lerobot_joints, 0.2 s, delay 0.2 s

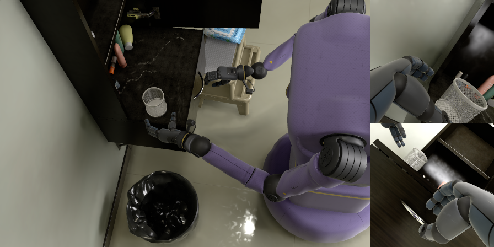R joints 17 32 -43 91 -89 -30 120, 559 -188 158, 74 15 -65, 64 13 76, 30, tips 17 17 106, 26 63 106, 7 63 106. L joints 38 5 -22 82 16 -27 75, 704 66 295, 45 -83 -34, -88 -48 0, 83, tips 17 11 104, 26 -92 107, 7 -92 107. Torso joints 180. Camera 385 717 1755, 14 -40 -91, -98 -17 -8
{"right_j1.pos": 17.3, "right_j2.pos": 31.6, "right_j3.pos": -43.3, "right_j4.pos": 91.3, "right_j5.pos": -89.3, "right_j6.pos": -30.1, "right_j7.pos": 119.8, "right_grip.pos": 36, "right_thumb_x.pos": 16.9, "right_thumb_y.pos": 17.2, "right_thumb_z.pos": 105.6, "right_index_x.pos": 26.3, "right_index_y.pos": 62.7, "right_index_z.pos": 106.4, "right_middle_x.pos": 7.2, "right_middle_y.pos": 62.7, "right_middle_z.pos": 106.4, "left_j1.pos": 37.7, "left_j2.pos": 4.7, "left_j3.pos": -22.1, "left_j4.pos": 81.7, "left_j5.pos": 15.9, "left_j6.pos": -26.9, "left_j7.pos": 74.7, "left_grip.pos": 100, "left_thumb_x.pos": 16.8, "left_thumb_y.pos": 10.8, "left_thumb_z.pos": 104.2, "left_index_x.pos": 26.3, "left_index_y.pos": -91.8, "left_index_z.pos": 106.5, "left_middle_x.pos": 7.2, "left_middle_y.pos": -91.8, "left_middle_z.pos": 106.5, "t1.pos": 180.1}

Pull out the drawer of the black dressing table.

{"right_j1.pos": 22.9, "right_j2.pos": 28.2, "right_j3.pos": -46.4, "right_j4.pos": 81.4, "right_j5.pos": -95.3, "right_j6.pos": -30.5, "right_j7.pos": 128.0, "right_grip.pos": 35, "right_thumb_x.pos": 16.8, "right_thumb_y.pos": 17.4, "right_thumb_z.pos": 105.6, "right_index_x.pos": 26.3, "right_index_y.pos": 62.2, "right_index_z.pos": 106.8, "right_middle_x.pos": 7.2, "right_middle_y.pos": 62.2, "right_middle_z.pos": 106.8, "left_j1.pos": 37.7, "left_j2.pos": 4.8, "left_j3.pos": -22.1, "left_j4.pos": 81.6, "left_j5.pos": 15.9, "left_j6.pos": -26.9, "left_j7.pos": 74.8, "left_grip.pos": 100, "left_thumb_x.pos": 16.8, "left_thumb_y.pos": 10.8, "left_thumb_z.pos": 104.2, "left_index_x.pos": 26.3, "left_index_y.pos": -91.8, "left_index_z.pos": 106.5, "left_middle_x.pos": 7.2, "left_middle_y.pos": -91.8, "left_middle_z.pos": 106.5, "t1.pos": 180.0}
